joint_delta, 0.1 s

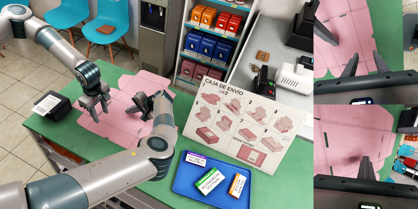R joints 72 18 -95 56 -53 56 -171, 699 22 32, -14 68 -72, -14 71 70, 0. L joints 88 21 -104 107 -101 77 7, 558 46 100, 7 2 -100, -98 -17 -7, 50. Torso joints 839. Base. Camera 236 -523 888, 52 41 -75, 67 -74 6

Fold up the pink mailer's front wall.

R468492547478455516498500 L466496484480463481546500 B500500500
